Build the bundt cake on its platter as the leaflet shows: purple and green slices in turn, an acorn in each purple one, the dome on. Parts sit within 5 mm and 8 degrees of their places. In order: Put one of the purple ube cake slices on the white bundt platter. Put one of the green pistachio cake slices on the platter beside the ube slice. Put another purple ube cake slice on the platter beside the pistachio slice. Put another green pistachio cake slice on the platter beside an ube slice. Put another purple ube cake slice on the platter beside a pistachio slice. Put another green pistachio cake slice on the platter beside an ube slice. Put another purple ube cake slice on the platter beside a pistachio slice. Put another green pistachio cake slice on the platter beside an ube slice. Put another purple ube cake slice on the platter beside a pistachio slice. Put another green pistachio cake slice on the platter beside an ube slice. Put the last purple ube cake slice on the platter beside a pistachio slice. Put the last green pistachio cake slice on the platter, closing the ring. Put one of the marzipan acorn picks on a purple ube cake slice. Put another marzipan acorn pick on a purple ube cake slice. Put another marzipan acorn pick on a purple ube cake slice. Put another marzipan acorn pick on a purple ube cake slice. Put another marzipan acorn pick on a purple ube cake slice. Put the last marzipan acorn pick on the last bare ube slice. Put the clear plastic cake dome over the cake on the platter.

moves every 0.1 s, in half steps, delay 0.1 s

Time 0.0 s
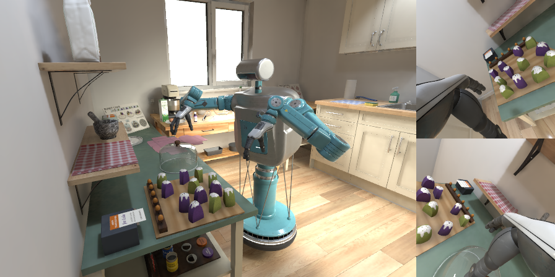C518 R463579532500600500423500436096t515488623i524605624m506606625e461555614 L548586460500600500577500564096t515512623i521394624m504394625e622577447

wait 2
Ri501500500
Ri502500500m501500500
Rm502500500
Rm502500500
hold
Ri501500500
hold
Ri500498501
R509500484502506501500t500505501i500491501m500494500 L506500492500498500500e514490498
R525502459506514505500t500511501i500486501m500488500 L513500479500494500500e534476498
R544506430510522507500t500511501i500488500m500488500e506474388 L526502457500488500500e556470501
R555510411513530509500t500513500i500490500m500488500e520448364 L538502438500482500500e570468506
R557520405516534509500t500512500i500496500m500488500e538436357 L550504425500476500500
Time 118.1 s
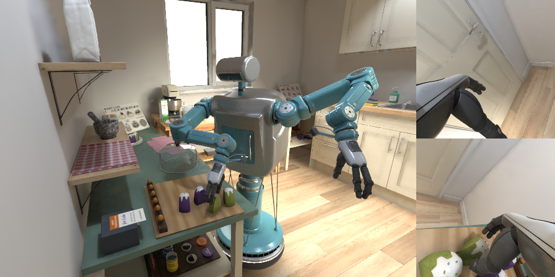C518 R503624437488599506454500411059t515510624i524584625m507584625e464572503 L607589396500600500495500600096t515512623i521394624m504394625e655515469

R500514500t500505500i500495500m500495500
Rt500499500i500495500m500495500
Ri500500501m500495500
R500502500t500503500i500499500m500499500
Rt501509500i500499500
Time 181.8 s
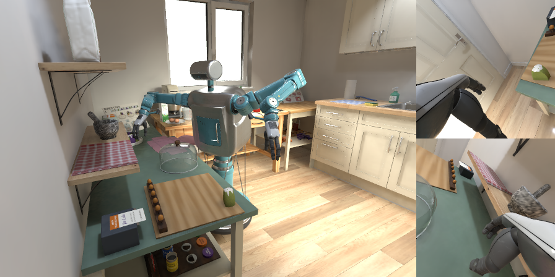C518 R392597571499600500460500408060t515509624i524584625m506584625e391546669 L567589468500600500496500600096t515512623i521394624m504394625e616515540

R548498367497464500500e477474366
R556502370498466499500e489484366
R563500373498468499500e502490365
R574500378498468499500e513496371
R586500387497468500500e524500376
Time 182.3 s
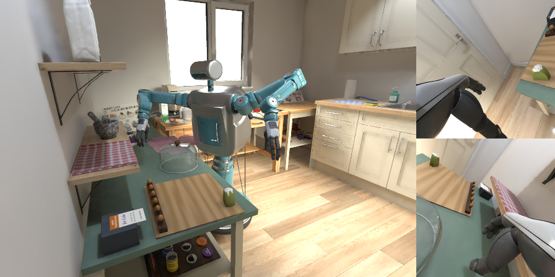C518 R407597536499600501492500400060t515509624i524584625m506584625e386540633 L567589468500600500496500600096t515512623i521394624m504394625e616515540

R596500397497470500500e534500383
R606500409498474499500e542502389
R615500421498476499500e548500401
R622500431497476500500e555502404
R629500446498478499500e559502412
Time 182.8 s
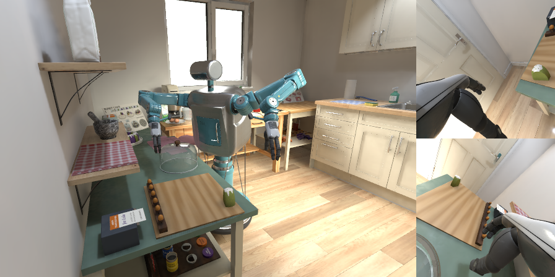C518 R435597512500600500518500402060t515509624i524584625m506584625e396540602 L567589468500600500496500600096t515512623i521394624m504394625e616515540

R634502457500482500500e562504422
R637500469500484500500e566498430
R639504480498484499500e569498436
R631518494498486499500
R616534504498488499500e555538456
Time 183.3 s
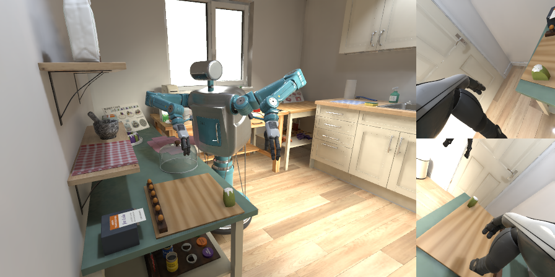C518 R471598503500600500534500406060t515509624i524584625m506584625e414540581 L567589468500600500496500600096t515512623i521394624m504394625e615515541

R580546506500492500500e533568472
R541548505500496500500e517574487
R515532503e505548496
hold
R502502501
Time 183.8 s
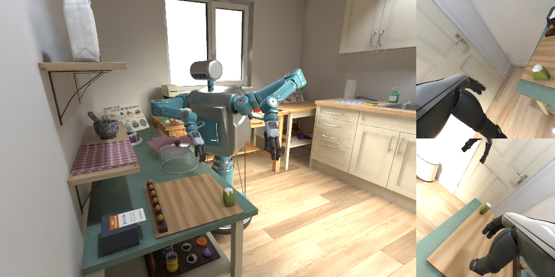C518 R486608504500600500538500408060t515509624i524584625m506584625e422553574 L567589468500600500496500600096t515512623i521394624m504394625e616515540

hold
B500501500
B502506500
B507517500
B512529501
R501502496500500500500 B515539501
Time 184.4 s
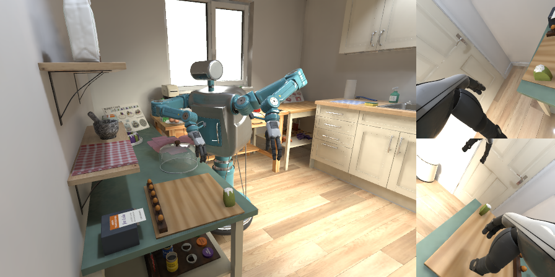C518 R488607502500600500538500408060t515509624i524584625m506584625e424553571 L569588465500600500496500600096t515512623i521394624m504394625e617515537

B518547501
B520553501
B522557501
B522558500
B522555500
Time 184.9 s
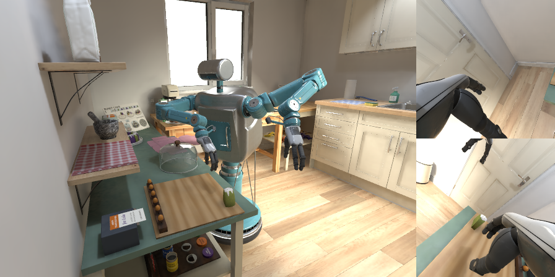C518 R502608476500600500539500408060t515509624i524584625m506584625e437553546 L583589439500600500496500600096t515512623i521394624m504394625e631515512

B520551501
B517544501
B513535501
B510525501
B505514500
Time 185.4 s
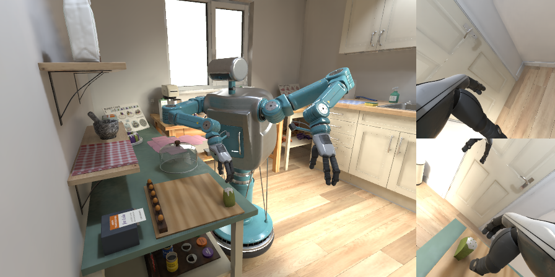C518 R517608449500600500539500408060t515509624i524584625m506584625e452553518 L598589413500600500496500600096t515512623i521394624m504394625e646515485

hold
hold
hold
hold
hold
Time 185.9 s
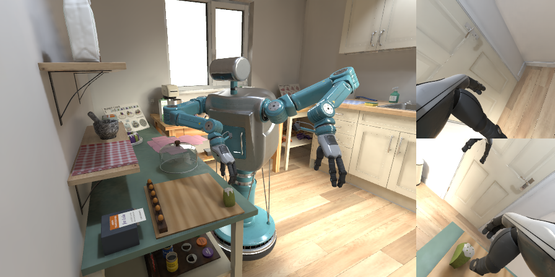C518 R518608447500600500539500408060t515509624i524584625m506584625e453553517 L599589411500600500496500600096t515512623i521394624m504394625e647515484

hold
R503508502
R508516503e503524500
R506526502e504538501
R502534501e503540502
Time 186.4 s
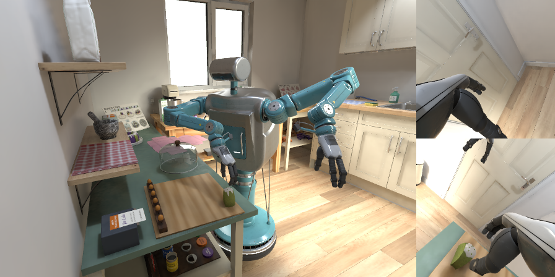C518 R519609447500600500539500408060t515509624i524584625m506584625e453555517 L599589411500600500496500600096t515512623i521394624m504394625e647515484

R500546500e505552506
R500556500e507556508
R500560500e508548506
R500556500t500503500i500497500m500497500e510544507
R500540500t500506500i500495500m500495500e508534506
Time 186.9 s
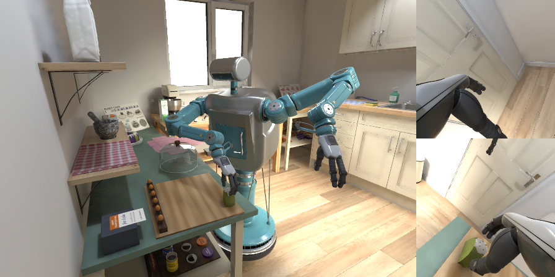C518 R519622447500600500539500408060t515509624i524584625m506584625e455568518 L599589411500600500496500600096t515512623i521394624m504394625e647515484

R500524500i500495500
R500512500t500505500i500495500m500495500
Rt500504500i500495500m500495500
Rt500499500i500495500m500495500
Rt500502500i500499500m500499500
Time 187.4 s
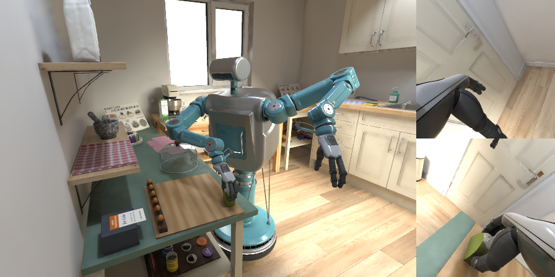C518 R519628447500600500539500408048t515515624i524578625m506578625e456573519 L599589411500600500496500600096t515512623i521394624m504394625e647515484

R500502500t501507499i500499499m500499499
Rt501513498i500498499m500498499
Rt501511499
Rt501511499i499495500m500495499
R500496500i499494500m500494499
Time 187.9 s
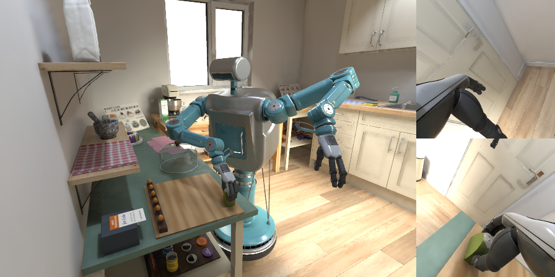C518 R519628447500600500539500408045t515517624i524577625m506577625e456573519 L599589411500600500496500600096t515512623i521394624m504394625e647515484

R500476500i499493500
R495452504500502500500t500509499m500494499
R477426515500506500500
R455414531500512500500
R429426550500520500500e432458539
